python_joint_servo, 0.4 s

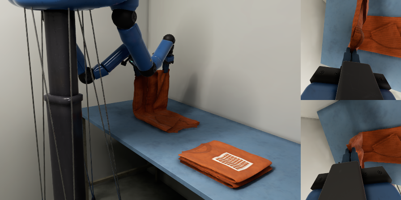R joints 2 35 87 14 -104 35, 675 -184 1096, 31 22 -93, -46 -82 -35, 7. L joints -46 21 109 -26 -111 -1, 485 -77 1096, 48 9 -87, -46 -82 -35, 7. Torso joints 776. Base. Camera -1199 -962 1435, 87 41 -26, 43 -90 1
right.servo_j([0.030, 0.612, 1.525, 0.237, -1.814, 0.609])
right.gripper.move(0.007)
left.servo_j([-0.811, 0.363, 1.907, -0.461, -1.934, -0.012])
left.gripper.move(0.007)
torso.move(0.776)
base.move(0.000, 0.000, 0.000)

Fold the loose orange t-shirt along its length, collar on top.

right.servo_j([0.023, 0.614, 1.520, 0.231, -1.812, 0.614])
right.gripper.move(0.006)
left.servo_j([-0.803, 0.359, 1.913, -0.456, -1.933, -0.017])
left.gripper.move(0.005)
base.move(-0.011, -0.021, 0.000)
